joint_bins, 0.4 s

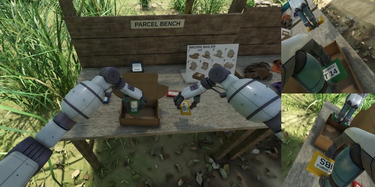R joints 44 49 -40 93 90 -76 -62, 617 -263 140, 0 0 -100, 6 100 0, 51, tips 21 21 154, 30 92 155, 6 93 155. L joints 44 26 -39 94 70 -81 -48, 621 37 131, 0 0 -100, -2 100 0, 51, tips 21 -22 153, 30 -93 155, 6 -93 155. Torso joints 564. Base. Head 0 46. Camera 114 0 766, 70 0 -72, 0 -100 0

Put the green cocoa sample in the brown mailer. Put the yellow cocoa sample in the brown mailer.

128 128 128 128 128 128 128 77 128 128 128 128 128 128 128 128 128 123 115 120 100 119 146 110 77 128 128 128 128 128 128 128 128 128 128 128 128 128 128 128
